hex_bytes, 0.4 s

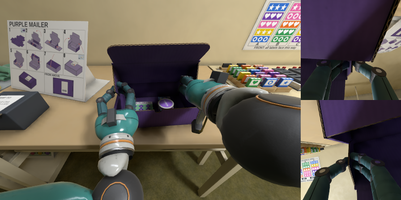R 124 158 278, 8 31 95, -98 -14 13, 0, tips 0 -8 145, 12 6 146, -12 8 146. L -94 166 260, -21 -16 96, -98 10 -19, 0, tips 0 7 145, 12 -6 146, -12 -8 146. Base. Head 0 38. Camera 1043, 0 61 79, 100 0 0

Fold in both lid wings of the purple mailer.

7F17C568A7F385C848E5980076C80480088F80580088E808800800800800800800FF9800800800800800800800800800800800800800800
